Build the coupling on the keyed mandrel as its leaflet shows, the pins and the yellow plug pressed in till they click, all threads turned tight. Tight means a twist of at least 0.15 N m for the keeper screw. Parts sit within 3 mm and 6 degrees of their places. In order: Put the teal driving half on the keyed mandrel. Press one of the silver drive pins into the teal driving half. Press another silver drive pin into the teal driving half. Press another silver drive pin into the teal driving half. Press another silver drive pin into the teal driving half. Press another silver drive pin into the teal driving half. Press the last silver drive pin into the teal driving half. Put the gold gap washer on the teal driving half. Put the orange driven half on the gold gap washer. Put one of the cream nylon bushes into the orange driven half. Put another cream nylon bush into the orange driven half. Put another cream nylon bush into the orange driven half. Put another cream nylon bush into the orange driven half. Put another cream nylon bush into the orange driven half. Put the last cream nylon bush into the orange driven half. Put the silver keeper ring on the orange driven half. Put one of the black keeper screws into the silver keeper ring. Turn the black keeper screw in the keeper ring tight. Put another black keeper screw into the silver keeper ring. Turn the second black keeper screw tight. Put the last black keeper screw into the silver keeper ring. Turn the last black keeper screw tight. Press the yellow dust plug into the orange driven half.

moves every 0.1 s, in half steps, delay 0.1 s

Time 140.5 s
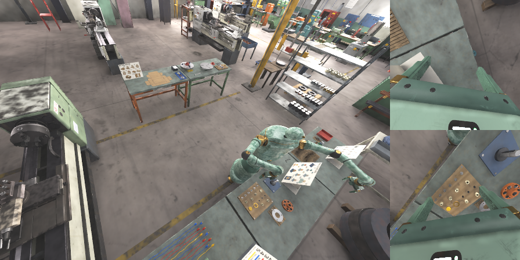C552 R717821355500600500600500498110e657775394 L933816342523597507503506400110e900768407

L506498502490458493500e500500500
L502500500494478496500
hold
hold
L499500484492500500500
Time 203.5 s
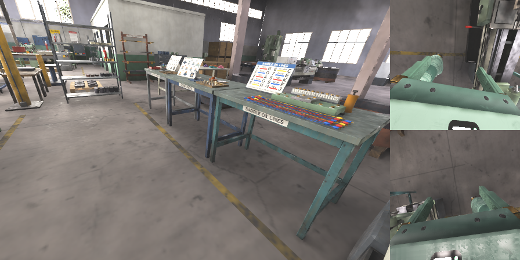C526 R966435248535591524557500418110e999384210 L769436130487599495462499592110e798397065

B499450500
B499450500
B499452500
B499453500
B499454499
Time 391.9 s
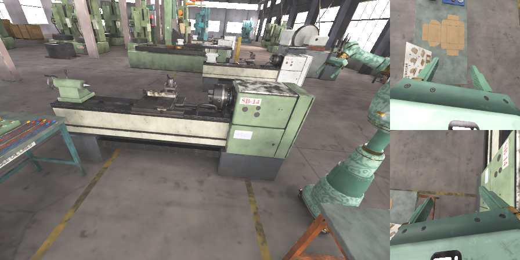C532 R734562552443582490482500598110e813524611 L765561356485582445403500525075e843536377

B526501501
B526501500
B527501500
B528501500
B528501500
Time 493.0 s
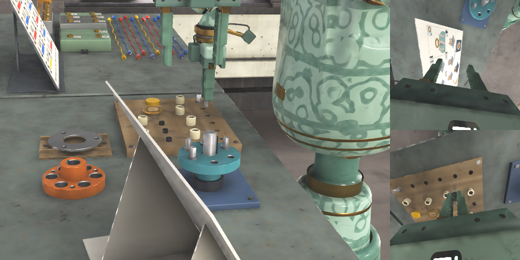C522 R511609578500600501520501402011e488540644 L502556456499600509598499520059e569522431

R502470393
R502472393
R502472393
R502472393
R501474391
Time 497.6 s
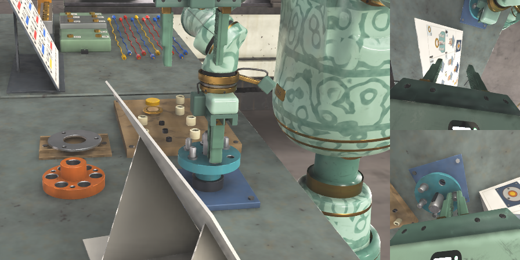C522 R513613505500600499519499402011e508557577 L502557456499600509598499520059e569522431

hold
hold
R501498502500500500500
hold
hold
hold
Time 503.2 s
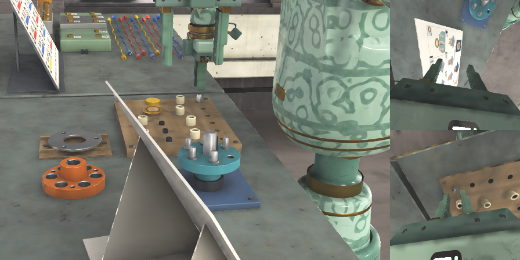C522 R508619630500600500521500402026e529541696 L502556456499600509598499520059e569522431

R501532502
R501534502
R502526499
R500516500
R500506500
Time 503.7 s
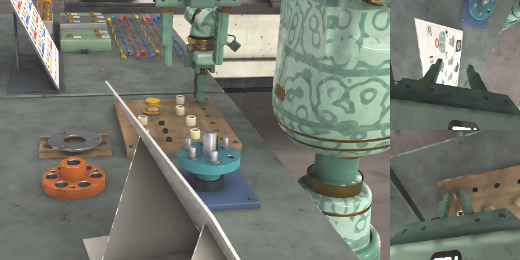C522 R508627630500600500521500402026e527544694 L502556456499600509598499520059e569522431

hold
hold
R500500500500500500474
hold
hold
hold
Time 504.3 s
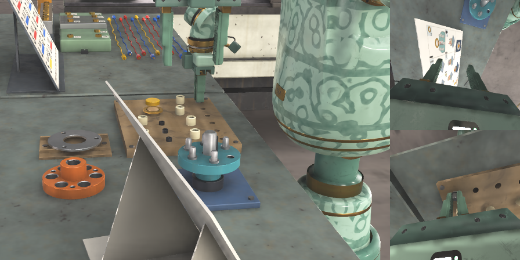C522 R508627630500600500521500402011e527545694 L502556456499600509598499520059e569522431

R500496500
R500490500
R501480502
R500468500
R499460496
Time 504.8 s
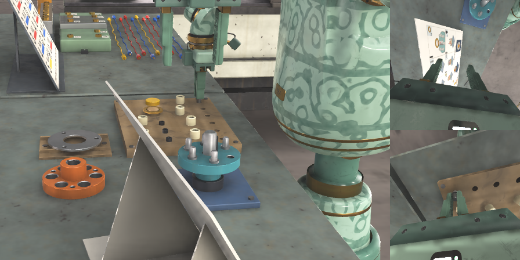C522 R508623630500600500521500402011e528543695 L502556456499600509598499520059e569522431

R490460488
R477464474
R458470452
R442476436e426510450
R438482423
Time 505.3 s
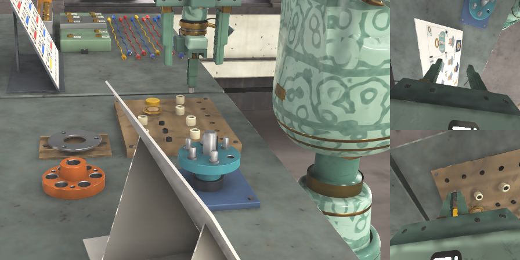C522 R501615623500600500521500402011e522543691 L502556456499600509598499520059e569522431

R438484417
R442484414
R443482413499500503500
R450482409
R457482404
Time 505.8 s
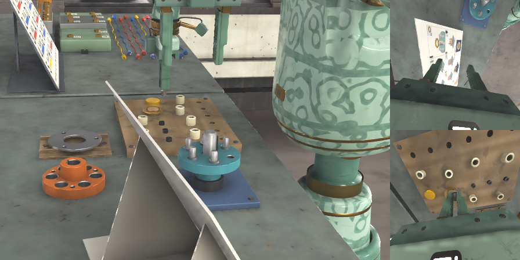C522 R484610597500600501521501402011e498546667 L502556456499600509598499520059e569522431

R465480402
R473480401
R487480399
R497480396
R508480397
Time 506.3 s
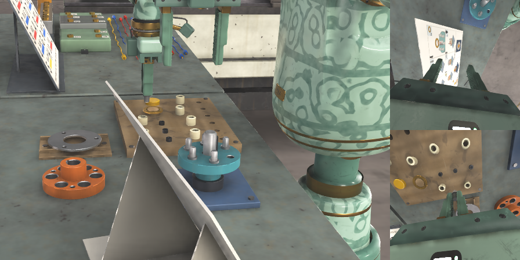C522 R478606573500600501521501402011e489546646 L502556456499600509598499520059e569522431

R517480400
R528478403
R540480406
R551482409
R559482413
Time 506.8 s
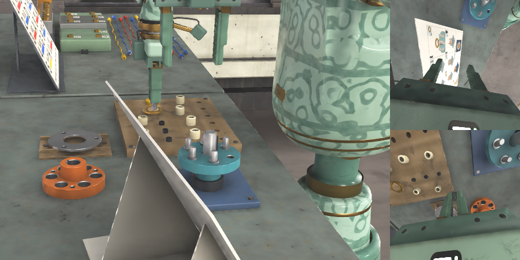C522 R485601546500600501521501402011e486544620 L502556456499600509598499520059e569522431

R565480419
R570482422
R575486426
R579490431
R582494434
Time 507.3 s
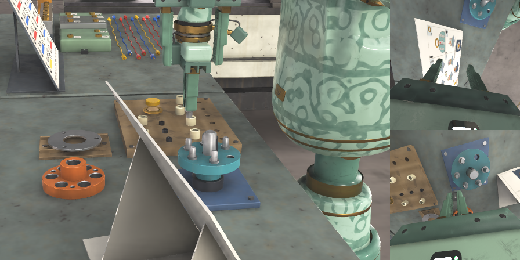C522 R505596523499600501521501402011e493542593 L502556456499600509598499520059e569522431

R580500441
R567512452e536520449
R548524466
R526538483
R509546495
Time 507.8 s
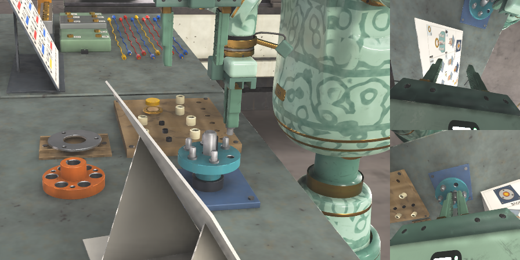C522 R520600512499600501521501402011e501545581 L502556456499600509598499520059e569522431

R502540499
R500528500
R500514500
hold
R501500502
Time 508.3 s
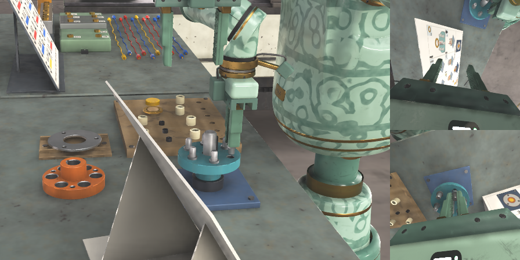C522 R521608511499600500521501402011e503550581 L502556456499600509598499520059e569522431

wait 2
R501502502499500498500
R499508503497502499500
R499510503
R501510502
R502510499
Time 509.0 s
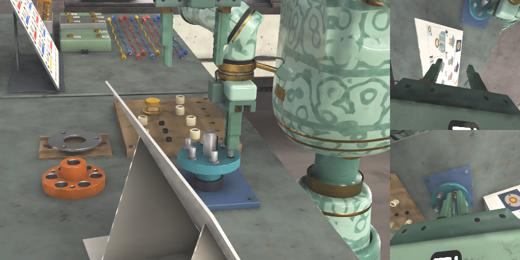C522 R520610512500600499520499402011e503552582 L502556456499600509598499520059e569522431

R500510500
R500512500
R500516500
R500514500
R500516500
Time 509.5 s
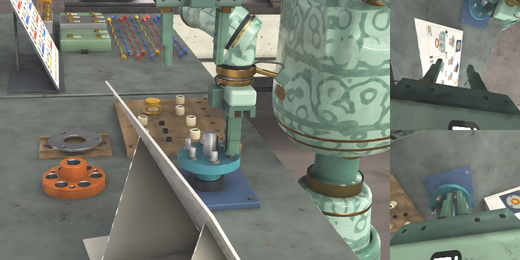C522 R520612512500600499520499402011e503553582 L502556456499600509598499520059e569522431

R500520500
R500516500
R501504502
R501498502
R501494502
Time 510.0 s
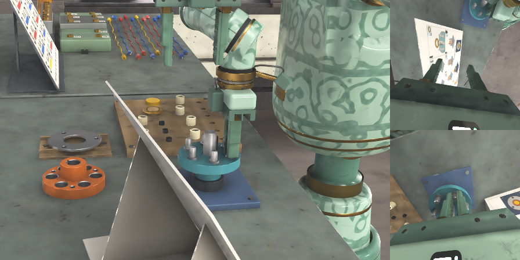C522 R520613512500600499520499402011e503554582 L502556456499600509598499520059e569522431

hold
hold
hold
R501498502
hold
R501498502
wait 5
R501500502500500500510
R501500502500500500507
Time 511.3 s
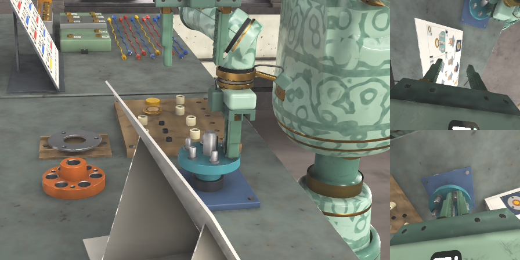C522 R520613512500600499520499402011e503554582 L502556456499600509598499520059e569522431

hold
hold
R500494500
R500472500
R500452500
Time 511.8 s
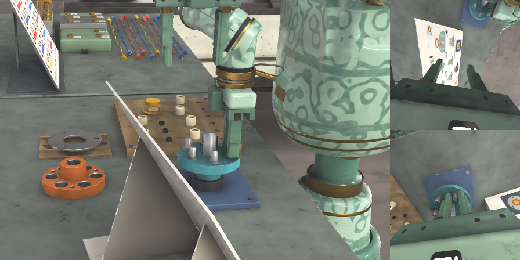C522 R520612512500600499520499402018e503554582 L502556456499600509598499520059e569522431

R499442504
R496446514500498500500
R486464536502494499500
R474484558502490499540
R464496580500486500540
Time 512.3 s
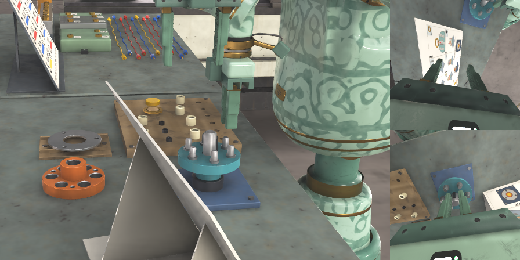C522 R517600519500600499524499403032e497545588 L502556456499600509598499520059e569522431

R460502594500484500528
R458508599502484499500
R458516599502484499500e473508601
R458522599502484499500
R458526599502484499500
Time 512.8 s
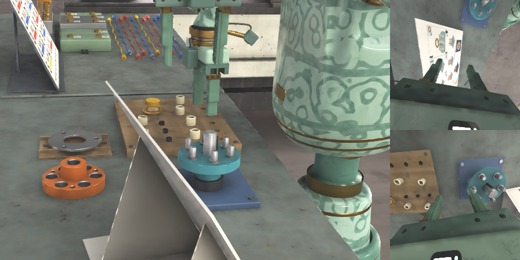C522 R506603544500600499538499408060e488546614 L502556456499600509598499520059e569522431

R458528599502484499500
R460528599502486499500
R459526597502486499500
R459526597500484500500
R459526597500484500500
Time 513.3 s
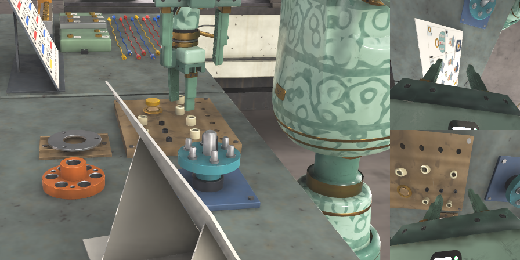C522 R496609568501600499550499413060e487546637 L502556456499600509598499520059e569522431

R460528599503484501500
R459526597503484501500
R458526595500486500500
R460526592500486500500
R466526584502488499500
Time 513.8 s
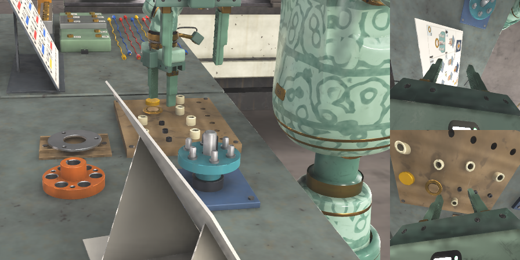C522 R484617594501600500562499421060e495544661 L502556456499600509598499520059e569522431

R475522560503490501500
R484518536501494502500
R493508517
R497502505500500500500
hold
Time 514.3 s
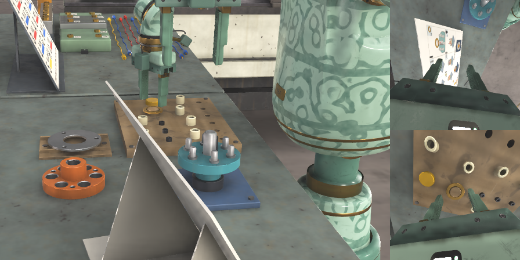C522 R480621606500600500567500426060e500544671 L502556456499600509598499520059e569522431

hold
R502498499
hold
R502508499
R502520499
R502526499
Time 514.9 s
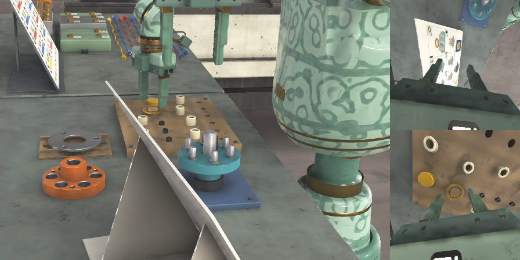C522 R480623606500600500567500426060e500545670 L502556456499600509598499520059e569522431

R502522499
R503512501
hold
hold
R500500500500500500460
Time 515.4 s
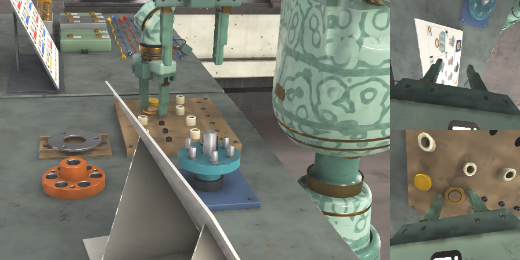C522 R480626606500600500567500426060e500547670 L502556456499600509598499520059e569522431

R500500500500500500460
R502500499500500500460
R502500499500500500490
R500498500500500500490
R501488497500500500490
R504476492
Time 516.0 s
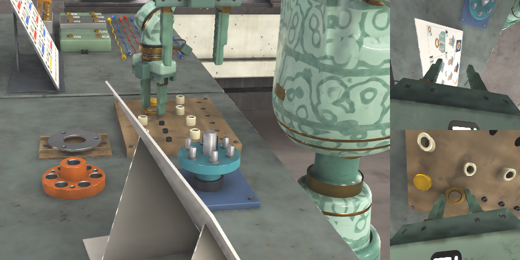C522 R480626606500600500567500426047e500547670 L502556456499600509598499520059e569522431

R509464474
R517460453
R524464430
R529468413
R533472406
